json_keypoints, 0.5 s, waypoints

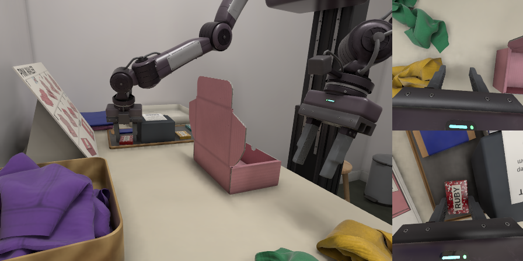R 517 -319 22, -9 -22 -97, -93 38 0, 44. L 378 279 126, 34 -6 -94, -18 -98 0, 50. Base. Camera 768 503 290, -53 -81 -27, -84 54 4
{"right": {"points": [528.1, -292.0, 138.8, 547.0, -330.9, 22.3, 487.4, -306.7, 22.3]}, "left": {"points": [337.4, 285.8, 238.8, 371.7, 244.1, 126.1, 384.0, 313.1, 126.1]}, "base": [0.0, 0.0, 0.000]}

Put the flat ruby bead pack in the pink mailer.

{"right": {"points": [509.3, -282.6, 232.5, 530.1, -318.9, 116.0, 471.9, -301.9, 116.1]}, "left": {"points": [337.4, 285.9, 238.8, 371.7, 244.2, 126.0, 384.0, 313.2, 126.0]}, "base": [0.2, 0.1, 0.000]}
